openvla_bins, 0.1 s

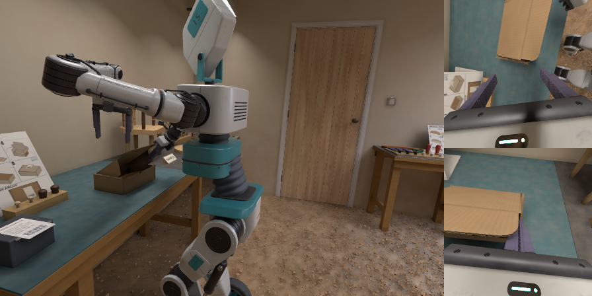R -384 55 1249, -70 62 34, 33 -15 93, 2. L -447 -44 969, -17 89 42, 99 15 7, 108. Base. Camera 434, 5 -98 -20

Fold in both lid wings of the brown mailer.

128 128 128 128 128 128 0 135 125 147 121 144 130 215 128 128 128
